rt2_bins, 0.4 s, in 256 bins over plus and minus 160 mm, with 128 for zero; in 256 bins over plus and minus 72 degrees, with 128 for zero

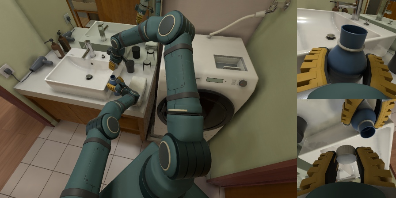R 675 -351 837, 36 12 -92, -32 95 -1, 31. L 660 -307 725, 99 0 -10, 0 -100 1, 57. Camera 62 -50 1403, 41 -40 -82, -69 -72 0

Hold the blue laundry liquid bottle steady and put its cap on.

0 114 156 120 128 128 129 180 128 128 128 128 128 128 140
